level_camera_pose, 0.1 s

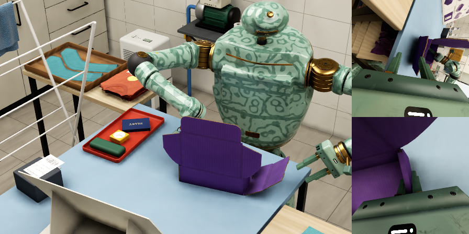R 3 1166 1487, -14 92 -36, -93 -1 36, 9. L 388 1102 1373, -81 58 2, -56 -80 21, 45. Base. Camera 1186, -1 54 84, 100 2 0
R501792622486592464407499536009 L597775593419558502444420521045 B500500500

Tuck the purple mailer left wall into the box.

R500792622485592463407499536008 L591784595415552503449416520045
